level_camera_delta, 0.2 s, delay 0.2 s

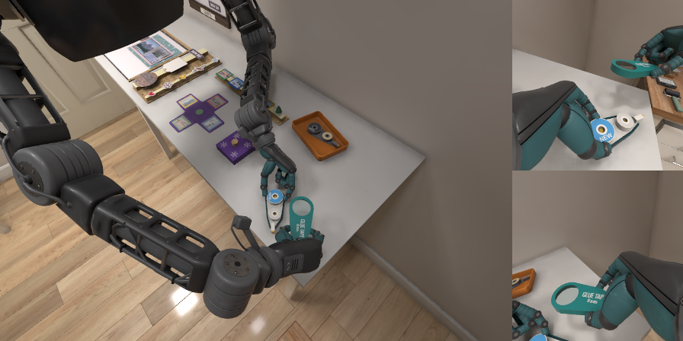R 67 529 187, 11 74 67, 99 0 -16, 25, tips 15 20 124, 15 73 125, 6 46 63, -10 43 56. L 21 609 320, -20 73 -65, -96 -3 26, 26, tips 15 -18 125, 15 -72 125, 6 -45 63, -10 -43 56. Camera 631, -5 83 55, 100 6 0

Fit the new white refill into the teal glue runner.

R500500500500500500485t502518496i502481495m500500500r500500499 L500502500500500500514t501510500i500488500m500501505r500501505
